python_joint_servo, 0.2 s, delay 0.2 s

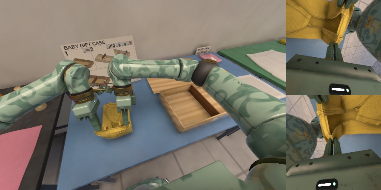R joints 89 20 -83 99 144 -113 33, 381 -18 118, -44 12 -89, 89 -8 -45, 5. L joints 83 28 -74 103 -126 132 115, 390 90 118, -44 -5 -90, -90 9 44, 4. Torso joints 262. Base. Head -18 48. Camera 173 -24 495, 64 -21 -74, -31 -95 0
right.servo_j([1.559, 0.344, -1.442, 1.734, 2.510, -1.975, 0.584])
right.gripper.move(0.005)
left.servo_j([1.450, 0.482, -1.294, 1.795, -2.191, 2.304, 2.006])
left.gripper.move(0.004)
torso.move(0.262)
base.move(0.000, 0.000, 0.000)
head.move(-0.313, 0.837)

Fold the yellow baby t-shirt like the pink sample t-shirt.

right.servo_j([1.577, 0.286, -1.446, 1.464, 2.592, -2.076, 0.444])
right.gripper.move(0.007)
left.servo_j([1.549, 0.384, -1.388, 1.486, -2.166, 2.319, 1.799])
left.gripper.move(0.006)
base.move(0.000, 0.000, -0.001)
